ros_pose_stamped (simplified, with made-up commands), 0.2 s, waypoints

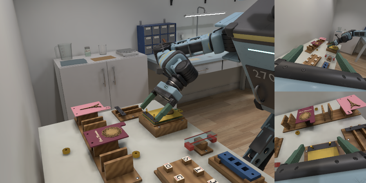R 531 -194 74, 79 1 -62, 2 -100 0, 110. L 433 292 285, 47 -87 -13, -88 -45 -17, 110. Base. Camera 890 516 451, -37 -86 -35, -91 42 -6
right_pose: {position: {x: 0.5314, y: -0.1935, z: 0.0737}, orientation: {x: -0.900, y: -0.007, z: -0.437, w: 0.004}}
right_gripper: {position: 0.1097}
left_pose: {position: {x: 0.4328, y: 0.2920, z: 0.2854}, orientation: {x: 0.612, y: -0.439, z: 0.592, w: 0.287}}
left_gripper: {position: 0.1100}
base: {forward: 0.0000, left: 0.0000, turn_left: 0.000}

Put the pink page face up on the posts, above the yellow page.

right_pose: {position: {x: 0.5435, y: -0.2021, z: 0.1007}, orientation: {x: -0.900, y: -0.007, z: -0.436, w: 0.004}}
left_pose: {position: {x: 0.4327, y: 0.2922, z: 0.2854}, orientation: {x: 0.612, y: -0.439, z: 0.592, w: 0.287}}
base: {forward: -0.0002, left: -0.0002, turn_left: 0.000}
